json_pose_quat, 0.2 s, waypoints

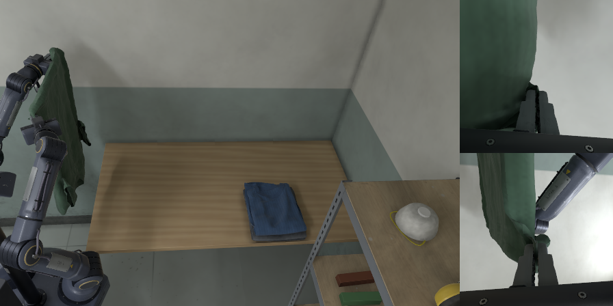R 332 32 721, 68 71 -18, -72 69 0, 4. L 739 192 720, 99 -10 5, 10 100 0, 3. Base. Camera -546 -764 1603, 71 9 -70, 20 -98 8
{"right": {"position": [0.332, 0.032, 0.721], "rotation": [0.588, -0.300, 0.707, 0.252], "gripper": 0.004}, "left": {"position": [0.739, 0.192, 0.720], "rotation": [0.722, 0.033, 0.690, -0.036], "gripper": 0.003}, "base": [0.000, 0.000, 0.000]}

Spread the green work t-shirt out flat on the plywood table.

{"right": {"position": [0.330, 0.034, 0.699], "rotation": [0.571, -0.301, 0.725, 0.238], "gripper": 0.000}, "left": {"position": [0.737, 0.192, 0.704], "rotation": [0.715, 0.037, 0.697, -0.039], "gripper": 0.000}}
